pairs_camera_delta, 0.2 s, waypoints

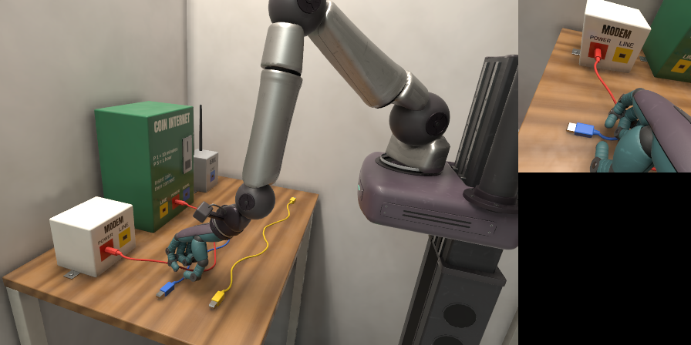R -164 218 656, -29 96 4, -78 -26 57, 10, tips 17 29 107, 18 65 107, 6 43 74, -10 40 66, -21 39 59. Camera 464, 6 -94 -34

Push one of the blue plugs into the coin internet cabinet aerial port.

position x=-8 y=+8 z=+3 rotation rx=-0.3 ry=-1.3 rz=-0.3 grip=-1 thumb thumb_x=+1 thumb_y=+0 thumb_z=+0 index index_x=+0 index_y=+0 index_z=+0 middle middle_x=-1 middle_y=+1 middle_z=+0 little little_x=+0 little_y=+0 little_z=+0
